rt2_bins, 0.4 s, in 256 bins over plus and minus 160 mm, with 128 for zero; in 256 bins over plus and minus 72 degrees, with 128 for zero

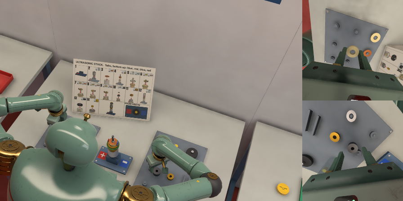R 415 -227 60, 0 0 -100, -73 69 0, 56. L 436 292 99, 0 0 -100, 100 2 0, 36. Base. Camera -391 -360 1641, 59 15 -79, 33 -94 7

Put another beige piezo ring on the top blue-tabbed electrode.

0 128 128 128 128 128 128 125 122 60 168 128 128 127 181 128 128 128
